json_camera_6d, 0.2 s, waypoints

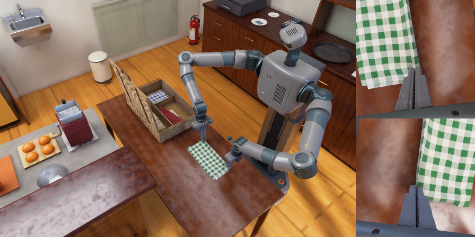R 171 141 1776, 13 80 59, -82 42 -39, 2. L 314 287 1628, -10 56 82, 82 -42 39, 1. Base. Camera 1403, -1 -70 -71
{"right": {"position": [0.171, 0.141, 1.776], "rotation": [0.559, 0.427, -0.711, -0.818, 0.421, -0.391], "gripper": 0.002}, "left": {"position": [0.314, 0.287, 1.628], "rotation": [-0.563, -0.712, 0.420, 0.820, -0.418, 0.390], "gripper": 0.001}, "base": [0.000, 0.000, 0.000]}

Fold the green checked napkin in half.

{"right": {"position": [0.183, 0.143, 1.789], "rotation": [0.565, 0.430, -0.704, -0.815, 0.421, -0.397], "gripper": 0.001}, "left": {"position": [0.326, 0.288, 1.642], "rotation": [-0.569, -0.705, 0.424, 0.817, -0.422, 0.394], "gripper": 0.000}, "base": [0.000, 0.000, 0.001]}
